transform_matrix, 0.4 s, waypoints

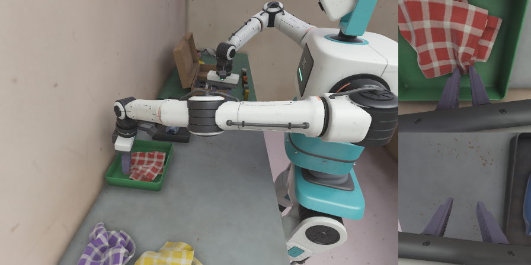R 407 -220 113, 0 0 -100, 100 -1 0, 50. L 665 176 22, 15 3 -99, -31 95 -2, 18. Base. Camera 260 681 624, 21 -78 -58, -96 -28 4
right matrix: 0.009 1.000 0.000 0.407 1.000 -0.009 0.001 -0.220 0.001 0.000 -1.000 0.113; gripper: 0.050
left matrix: -0.938 -0.311 0.153 0.665 -0.310 0.950 0.030 0.176 -0.155 -0.019 -0.988 0.022; gripper: 0.018
base: 0.000 0.000 0.000

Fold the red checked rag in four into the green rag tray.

right matrix: 0.009 1.000 -0.001 0.407 1.000 -0.009 0.001 -0.220 0.001 -0.001 -1.000 0.113
left matrix: -0.938 -0.311 0.153 0.666 -0.311 0.950 0.027 0.172 -0.154 -0.023 -0.988 0.017; gripper: 0.007
